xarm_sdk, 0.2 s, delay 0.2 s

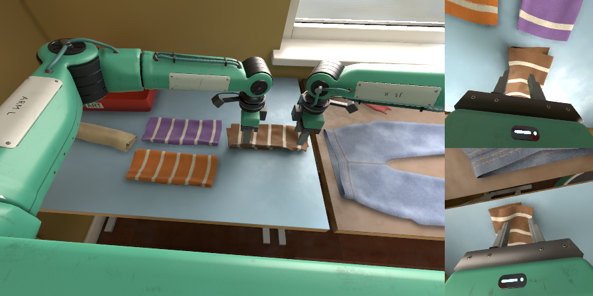R 573 -207 48, 0 0 -100, -100 0 0, 42. L 567 -41 49, -1 0 -100, 100 0 -1, 42. Base. Head 4 54. Camera 129 4 573, 58 4 -81, 7 -100 0
right.set_servo_cartesian([572.7, -206.7, 47.8, 179.9, 0.1, -90.0])
right.set_gripper_position(323)
left.set_servo_cartesian([566.8, -40.8, 48.9, -179.5, -0.3, 89.8])
left.set_gripper_position(322)
base.move(0.0, 0.0, 0.0)
head.move(4.1, 54.0)

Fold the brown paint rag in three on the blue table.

right.set_servo_cartesian([574.8, -206.9, 23.8, 180.0, 0.1, -90.0])
left.set_servo_cartesian([569.7, -43.5, 23.6, -179.8, -0.2, 89.9])
